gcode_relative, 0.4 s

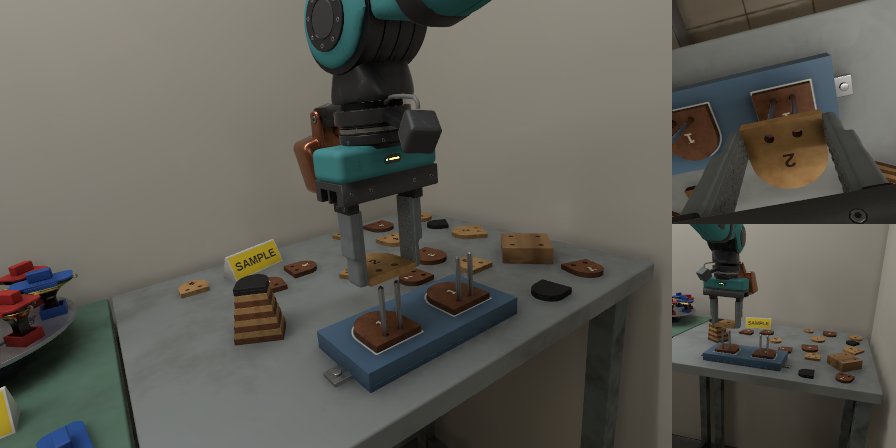R 469 257 107, 0 0 -100, -44 90 0, 56. Camera 93 328 263, 96 -7 -28, -10 -99 -11

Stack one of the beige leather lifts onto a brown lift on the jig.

G91 G1 X0.5 Y-0.7 Z-11.8 A0.0 B0.0 C0.0 S44.8
